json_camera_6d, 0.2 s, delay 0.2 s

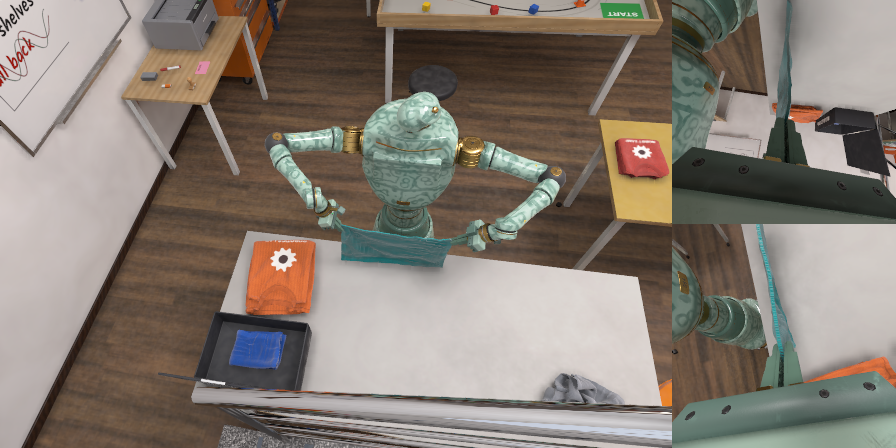R 18 15 1744, 49 53 69, -19 84 -51, 3. L 457 67 1668, -69 25 68, -25 80 -54, 2. Base. Camera 1766, -9 -53 -85
{"right": {"position": [0.018, 0.015, 1.744], "rotation": [0.853, -0.113, -0.510, -0.193, 0.839, -0.509], "gripper": 0.003}, "left": {"position": [0.457, 0.067, 1.668], "rotation": [0.681, 0.542, 0.493, -0.246, 0.803, -0.542], "gripper": 0.002}, "base": [0.000, 0.000, 0.000]}

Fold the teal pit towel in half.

{"right": {"position": [0.016, 0.044, 1.754], "rotation": [0.853, -0.116, -0.508, -0.191, 0.839, -0.510], "gripper": 0.000}, "left": {"position": [0.456, 0.096, 1.679], "rotation": [0.693, 0.536, 0.482, -0.249, 0.805, -0.539], "gripper": 0.000}, "base": [0.000, 0.000, 0.000]}
